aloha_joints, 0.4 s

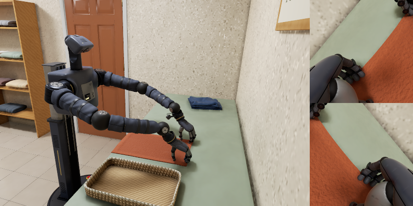R joints 75 18 -90 49 71 -41 19, 739 -114 17, 0 0 -100, 94 33 0, 46, tips 15 16 124, 21 77 126, 4 78 125, -13 78 121, -27 80 109. L joints 76 17 -93 47 75 -40 16, 741 108 18, 0 0 -100, -93 36 0, 47, tips 15 -16 125, 21 -78 125, 4 -78 126, -13 -78 122, -27 -80 109. Torso joints 664. Base. Camera 862 -1121 691, -25 91 -33, 96 27 2
[1.334, 0.290, -1.625, 0.826, 1.305, -0.698, 0.287, 0.49, 0.015, -0.016, 0.125, 0.021, -0.078, 0.125, 0.004, -0.078, 0.126, -0.013, -0.078, 0.122, -0.027, -0.080, 0.109, 1.312, 0.310, -1.572, 0.855, 1.231, -0.724, 0.332, 0.48, 0.015, 0.016, 0.124, 0.021, 0.077, 0.126, 0.004, 0.078, 0.125, -0.013, 0.078, 0.121, -0.027, 0.080, 0.109, 0.664, 0.000, 0.000, 0.000]

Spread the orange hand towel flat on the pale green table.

[1.332, 0.285, -1.624, 0.815, 1.310, -0.697, 0.278, 0.48, 0.015, -0.017, 0.125, 0.021, -0.079, 0.125, 0.004, -0.078, 0.125, -0.013, -0.078, 0.122, -0.027, -0.080, 0.109, 1.308, 0.305, -1.571, 0.844, 1.237, -0.724, 0.323, 0.49, 0.015, 0.017, 0.124, 0.021, 0.079, 0.126, 0.004, 0.079, 0.126, -0.013, 0.078, 0.121, -0.028, 0.080, 0.110, 0.664, 0.010, 0.000, 0.000]
